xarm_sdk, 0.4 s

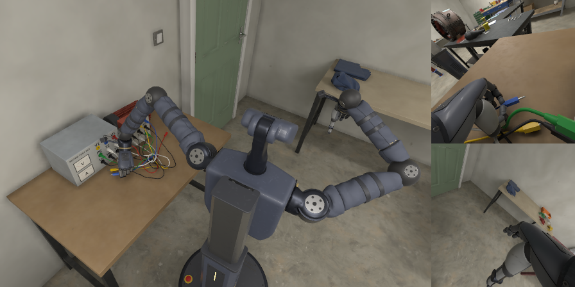R 506 -185 397, 0 0 -100, 100 0 0, 96, tips 15 -12 123, 21 106 124, 4 106 125, -13 107 122, -28 104 102. L -6 659 16, -17 15 -97, 66 75 0, 0, tips 17 -38 106, 19 -53 107, 7 -44 68, -10 -40 60, -21 -39 54. Base. Camera -583 -149 1107, 66 32 -68, 49 -87 7
right.set_servo_cartesian([505.6, -185.2, 396.9, -179.9, 0.0, 90.0])
right.set_gripper_position(850)
right.move_thumb(14.9, -12.1, 123.1)
right.move_index(21.1, 105.7, 124.2)
right.move_middle(3.9, 106.3, 125.3)
right.move_ring(-12.5, 106.7, 121.6)
right.move_little(-28.1, 104.4, 102.2)
left.set_servo_cartesian([-6.4, 658.9, 15.6, 179.8, -13.0, 138.4])
left.set_gripper_position(0)
left.move_thumb(17.2, -37.5, 105.5)
left.move_index(19.0, -53.0, 107.2)
left.move_middle(6.6, -43.6, 67.5)
left.move_ring(-9.7, -39.7, 59.8)
left.move_little(-21.0, -39.3, 54.1)
base.move(0.0, 0.0, 0.0)

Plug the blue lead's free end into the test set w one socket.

right.set_servo_cartesian([505.6, -185.9, 396.8, -179.9, 0.0, 90.0])
right.move_thumb(14.9, -12.0, 123.1)
left.set_servo_cartesian([-1.8, 646.4, 79.6, 177.2, -11.1, 127.5])
left.move_thumb(18.7, -46.8, 100.7)
left.move_index(21.2, -44.0, 102.0)
left.move_middle(6.6, -43.6, 64.5)
left.move_ring(-9.7, -40.7, 56.8)
left.move_little(-21.0, -40.3, 52.1)
base.move(0.1, 0.0, 0.0)
